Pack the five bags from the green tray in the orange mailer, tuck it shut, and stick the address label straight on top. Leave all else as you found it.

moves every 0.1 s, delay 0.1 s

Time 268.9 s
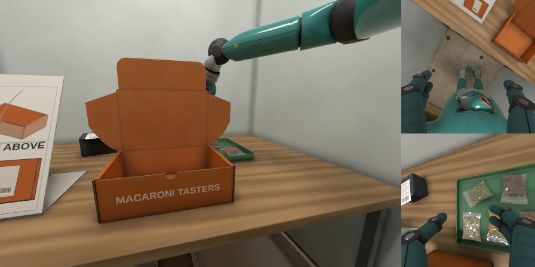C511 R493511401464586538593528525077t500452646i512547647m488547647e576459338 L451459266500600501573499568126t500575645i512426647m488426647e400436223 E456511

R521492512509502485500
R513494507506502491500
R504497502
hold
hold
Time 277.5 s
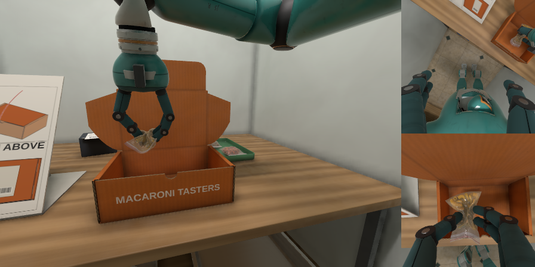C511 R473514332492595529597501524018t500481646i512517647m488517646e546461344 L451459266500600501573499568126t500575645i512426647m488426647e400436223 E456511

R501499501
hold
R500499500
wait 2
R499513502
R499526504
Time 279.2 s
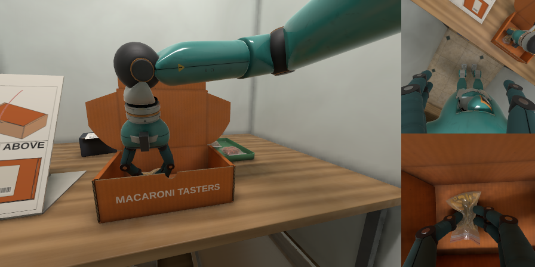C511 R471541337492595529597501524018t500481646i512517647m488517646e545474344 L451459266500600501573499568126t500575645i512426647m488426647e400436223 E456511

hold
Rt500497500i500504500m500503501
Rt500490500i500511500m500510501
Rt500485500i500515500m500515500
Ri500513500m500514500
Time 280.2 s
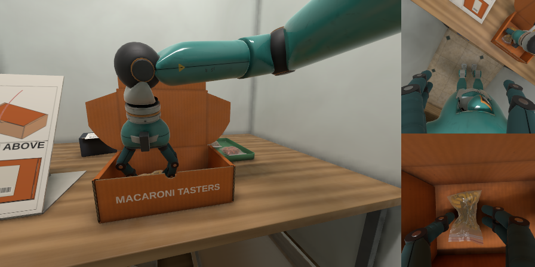C511 R471541336492595529597501524050t500466646i512533647m488533646e545474344 L451459266500600501573499568126t500575645i512426647m488426647e400436223 E456511

R500469498
R501457497
R503450497t500496499i500504499m500503500e505473499
R512451498500500500500t500491499i500509499m500509500e515471498
R523455499501500500500t500491500i500509500
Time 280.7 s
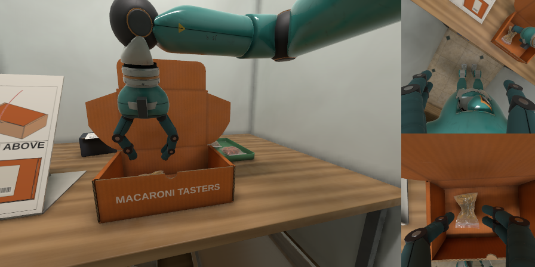C511 R472523335492595530597501524051t500466646i512533647m488534646e547464344 L451459266500600501573499568126t500575645i512426647m488426647e400436223 E456511

R535462502t500494500
R543470504500500501500
R545472507i500501500
R545472509501500500500
R544471512
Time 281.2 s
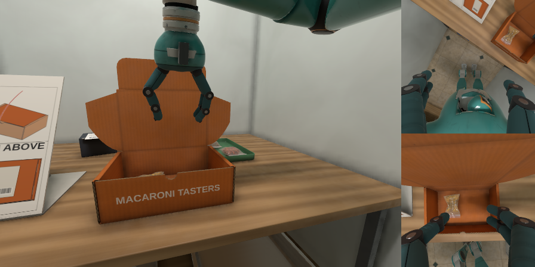C511 R491504337490595531597502524068t500457645i512542647m488542646e568453340 L451459266500600501573499568126t500575645i512426647m488426647e400436222 E456511

R543472515
R542473520
R540475525
R537478530
R534481536
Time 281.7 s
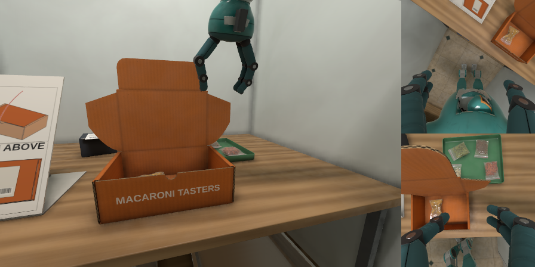C511 R517487348490594532597502524068t500457645i512542647m488542646e597444322 L451459266500600501573499568126t500575645i512426647m488426647e400436223 E456511

R530488542500499499500
R525496546501499498500
R518505548
R511514549500499499500
R506524547500499499500
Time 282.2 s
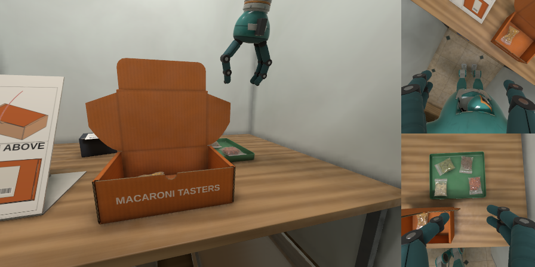C511 R530484369491594532597501525068t500457645i512542647m488542646e600444319 L451459266500600501573499568126t500575645i512426647m488426647e400436223 E456511

R502531543501499498500
R499537538
R498541533
R497545528502500500500
R497546524502499500500
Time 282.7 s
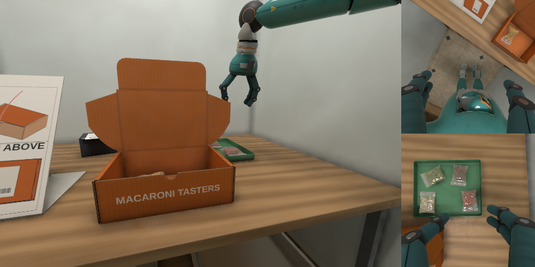C511 R531503394492595531596499527068t500457645i512542647m488542646e592450328 L451459266500600501573499568126t500575645i512426647m488426647e400436223 E456511

R497539518
R498528511501500500500e492505506
R499515505
R499504501501500500500
hold
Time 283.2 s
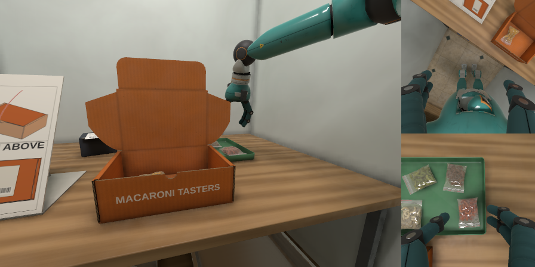C511 R530518401492594533596498527068t500457645i512542647m488542646e588453331 L451459266500600501573499568126t500575645i512426647m488426647e400436223 E456511

hold
R499512500500498500500
R498526500500495500500
R497535499500494500500
R497536499500494500500
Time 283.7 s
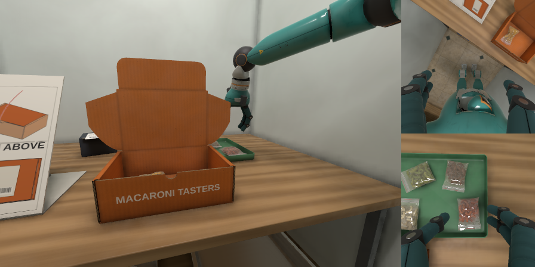C511 R529524401491594533595498531068t500457645i512542647m488542646e588454332 L451459266500600501573499568126t500575645i512426647m488426647e400436223 E456511

R498532499500496500500
R499526500500498500500
R500522500
R500519500
R500512500
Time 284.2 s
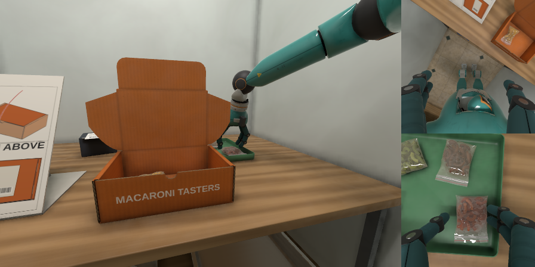C511 R528540401489594532593498536068t500457645i512542647m488542646e586459334 L451459266500600501573499568126t500575645i512426647m488426647e400436223 E456511

hold
hold
Rt500504500i500496500m500496500
Rt500512500i500488500m500488500
Rt500512500
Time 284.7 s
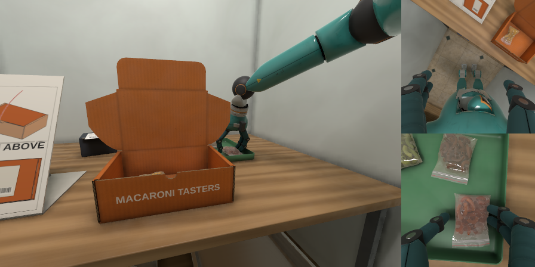C511 R528543401489594532593498536065t500459645i512541647m488541646e585460335 L451459266500600501573499568126t500575645i512426647m488426647e400436223 E456511

Rt500512500i500488500m500488500
Rt500504500i500497500m500497500
Rt500504499i500496499m500497500
R500498500t500506499i500495499m500495500
R500488500
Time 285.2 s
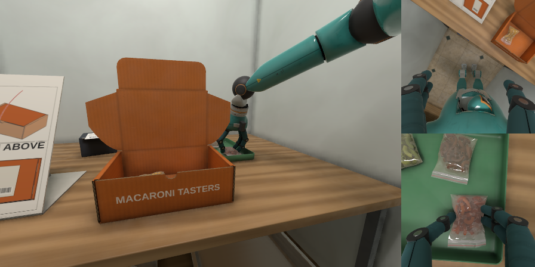C511 R528543401489594532593498536045t500469646i512531647m488531646e585460335 L451459266500600501573499568126t500575645i512426647m488426647e400436223 E456511

R500476500m500495499
R502468501t500505499i500496499m500496499
R504465502t500504499i500496499m500496499
R509464504i500496500
R513465506t500502501i500497501m500497501
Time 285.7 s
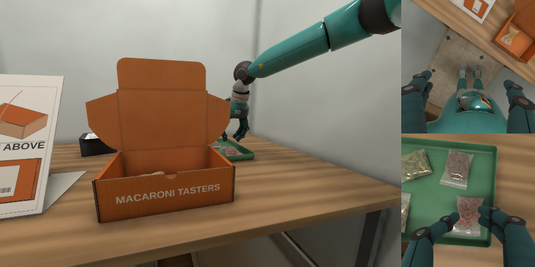C511 R529530401489594533593498536031t500477644i512524646m488525646e588456332 L451459266500600501573499568126t500575645i512426647m488426647e400436223 E456511

R514472507t500502501i500498501m500497501
R511480505i500497501m500497501
R506490503t500502500i500496500m500496500
Ri500498500m500499500
Rt500505499i500496499m500496499
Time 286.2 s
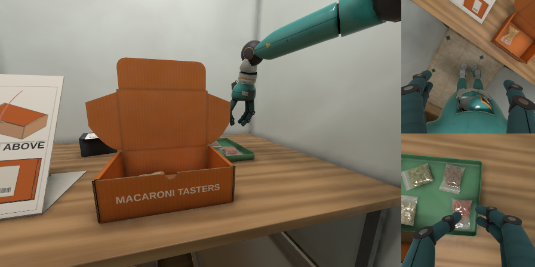C511 R535517404489594532593498537023t500480645i512520647m488520647e591452330 L451459266500600501573499568126t500575645i512426647m488426647e400436223 E456511

Rt500501500i500499500m500499500
R499502500499501500500
R496510498497503499500t500492501i500507501m500507501
R492519496494505499500t500480501i500519501m500518501
R489525495492506499500t500474501i500525500m500525500
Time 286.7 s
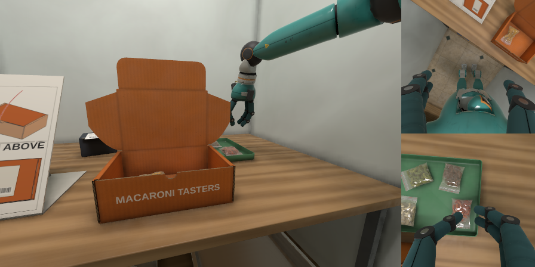C511 R534520403491595529594499534026t500478645i512521647m488521647e588454332 L451459266500600501573499568126t500575645i512426647m488426647e400436223 E456511

R489526495491507499500t500479500i500521500
R491523496492506498500i500513499
R493517497494504499500
R496509498
R500504500500501500500t500499500
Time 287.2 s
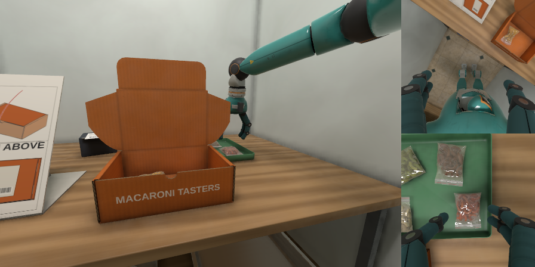C511 R529531401495598517597501524073t500455646i512545647m488544647e581460336 L451459266500600501573499568126t500575645i512426647m488426647e400436223 E456511

R500509500
R500516500
R500520500
R500520500
R500518500
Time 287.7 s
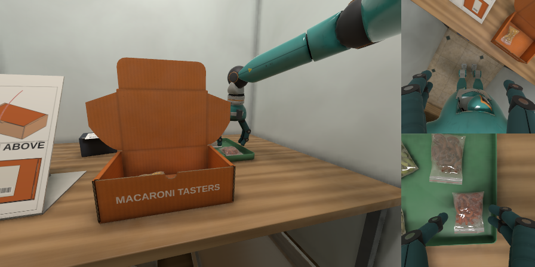C511 R529537401495598517597501524074t500454646i512545646m488544646e580462337 L451459266500600501573499568126t500575645i512426647m488426647e400436223 E456511

R500516500
R500509500
hold
hold
Rt500505500i500495500m500495500
Rt500512500i500488500m500488500
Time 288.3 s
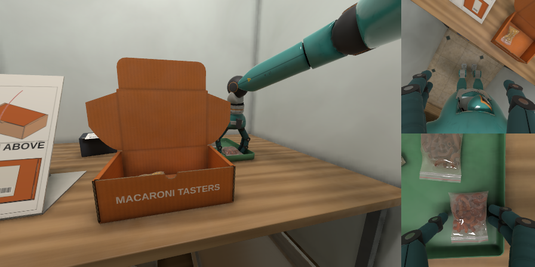C511 R529544401495598517597501524074t500454646i512545646m488544646e579464338 L451459266500600501573499568126t500575645i512426647m488426647e400436223 E456511

Rt500512500i500488500m500488500
Rt500512500i500488500m500488500
Rt500512500i500488500m500488500
Rt500503500i500498500m500498500
Rt500506498i500495499m500495499
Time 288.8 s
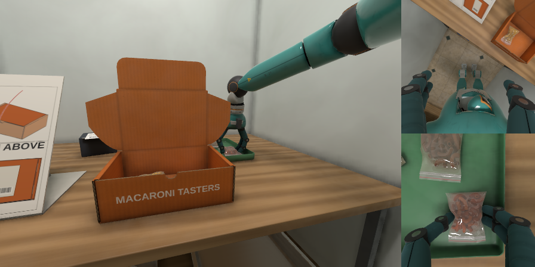C511 R529544401495598517597501524046t500468646i512532647m488531647e580464338 L451459266500600501573499568126t500575645i512426647m488426647e400436223 E456511

Rt500507498i500495499m500495499
R500497500
R500486500
R500474500i500496499m500496499
R502467501t500504499m500496499
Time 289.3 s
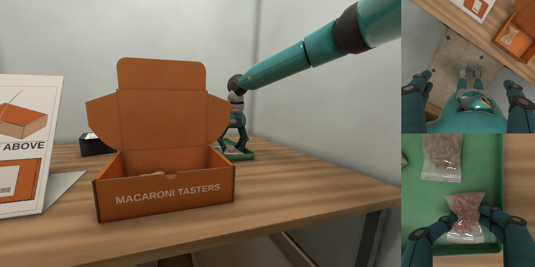C511 R529540401495598517597501524035t500474645i512527646m488526646e581462337 L451459266500600501573499568126t500575645i512426647m488426647e400436223 E456511

R504464502i500496500
R509463505i500497500
R513465507t500503500m500497500
R514472506t500503500i500497500m500497500
R511481505t500503500
